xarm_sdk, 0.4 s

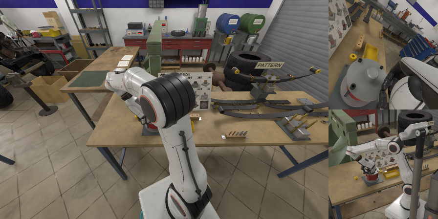R 491 23 109, 0 0 -100, -73 -69 0, 0, tips 25 52 154, 26 80 157, 9 61 105, -14 57 93, -30 55 84. Base. Camera 16 122 650, 66 -31 -69, -42 -91 0
arm.set_servo_cartesian([490.9, 22.9, 108.6, -179.8, 0.1, -46.7])
arm.set_gripper_position(0)
arm.move_thumb(24.6, 52.4, 154.4)
arm.move_index(25.8, 80.4, 156.8)
arm.move_middle(9.1, 61.3, 104.6)
arm.move_ring(-14.4, 56.9, 93.5)
arm.move_little(-30.2, 55.4, 83.9)
base.move(0.0, 0.0, 0.0)

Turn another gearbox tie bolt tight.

arm.set_servo_cartesian([493.2, 24.9, 107.8, -179.8, 0.1, -46.7])
arm.move_thumb(26.6, 69.4, 145.4)
arm.move_index(28.8, 63.4, 146.8)
arm.move_middle(9.1, 61.4, 96.7)
arm.move_ring(-14.3, 56.9, 86.3)
arm.move_little(-29.3, 57.0, 78.6)
base.move(-0.1, -0.1, 0.0)
